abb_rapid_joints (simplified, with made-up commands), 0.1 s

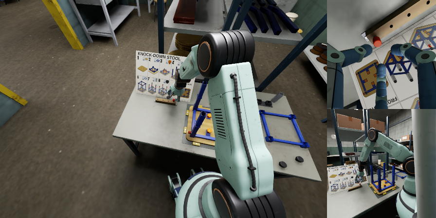R joints 1 41 96 7 20 -13, 572 -3 98, 25 4 -97, 96 8 26, 36, tips 0 -26 146, 22 13 147, -23 13 147. Torso joints 267. Base. Camera 42 195 783, 54 -12 -84, -21 -98 0
MoveAbsJ [1.3,41.4,95.9,7.5,19.8,-13.0], v10, fine, tool0;
g_MoveTo 35.7;
Set_thumb [0.0,-25.7,146.1];
Set_index [22.2,13.2,146.8];
Set_middle [-22.7,12.7,147.0];
Set_torso [267.1];
Set_base [0.0,0.0,0.0];

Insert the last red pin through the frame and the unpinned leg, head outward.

MoveAbsJ [1.1,42.5,96.0,7.8,18.7,-13.2], v50, fine, tool0;
Set_thumb [0.0,-25.8,146.1];
Set_index [22.2,13.2,146.3];
Set_middle [-22.7,12.6,147.0];
Set_base [0.1,0.0,0.0];
